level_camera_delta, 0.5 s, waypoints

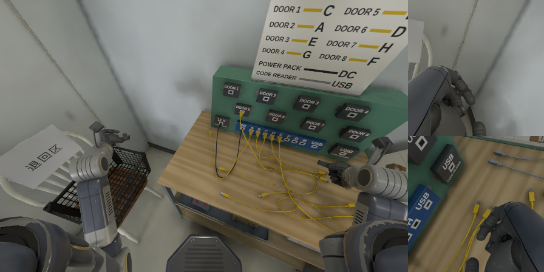R 467 475 274, -22 67 71, 90 42 -11, 14, tips 17 26 107, 17 68 108, 7 43 74, -10 40 66, -21 39 60. L -351 424 402, 31 53 79, 92 4 -38, 15, tips 17 -26 107, 17 -68 108, 7 -44 74, -10 -40 66, -21 -39 59. Base. Head 0 48. Camera 647, 0 74 67, 100 1 0

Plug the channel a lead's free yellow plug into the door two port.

R494497500500500499499t500500500i500500500m500500500r500499500l500500500 L494502500500500499501t500500500i500500500m500500500r500500499l500500500 B514546592
